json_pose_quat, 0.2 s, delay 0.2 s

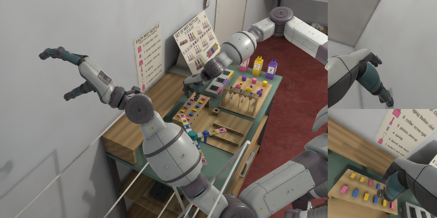R 794 -50 157, -1 -1 -100, 99 -12 -1, 15, tips 21 33 153, 23 83 155, 9 54 93. L 866 666 702, 91 37 -18, -20 0 -98, 119, tips 21 14 152, 30 -130 154, 6 -130 154. Camera 232 1080 1158, 42 -63 -65, -85 -53 -4
{"right": {"position": [0.794, -0.050, 0.157], "rotation": [0.001, -0.749, -0.663, 0.007], "gripper": 0.015, "thumb": [0.021, 0.033, 0.153], "index": [0.023, 0.083, 0.155], "middle": [0.009, 0.054, 0.093]}, "left": {"position": [0.866, 0.666, 0.702], "rotation": [0.544, -0.622, 0.452, -0.337], "gripper": 0.119, "thumb": [0.021, 0.014, 0.152], "index": [0.030, -0.130, 0.154], "middle": [0.006, -0.130, 0.154]}}

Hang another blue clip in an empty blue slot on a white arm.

{"right": {"position": [0.814, -0.074, 0.140], "rotation": [0.002, -0.707, -0.707, 0.003], "thumb": [0.021, 0.034, 0.153], "index": [0.023, 0.082, 0.155], "middle": [0.009, 0.054, 0.092]}, "left": {"position": [0.866, 0.667, 0.702]}}
